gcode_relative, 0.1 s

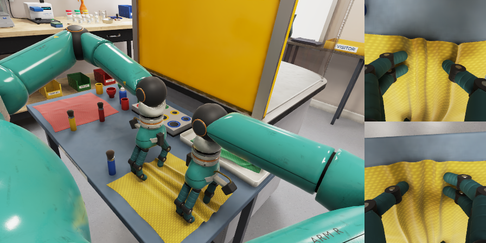R 406 -94 16, -1 -1 -100, -100 2 1, 51, tips 0 -34 145, 12 35 146, -12 35 146. L 408 84 17, -1 -1 -100, 100 0 -1, 51, tips 0 34 145, 12 -34 146, -12 -34 146. Base. Camera 85 -307 470, 65 57 -50, 69 -72 7

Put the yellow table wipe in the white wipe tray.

T1 G91 G1 X0.0 Y0.0 Z0.0 A0.0 B0.0 C0.0 S34.3
T1 M100 (thumb) 0.0 -1.1 0.8
T2 G91 G1 X0.0 Y0.0 Z0.0 A0.0 B0.0 C0.0 S20.5
T2 M100 (index) 0.0 0.9 -0.3
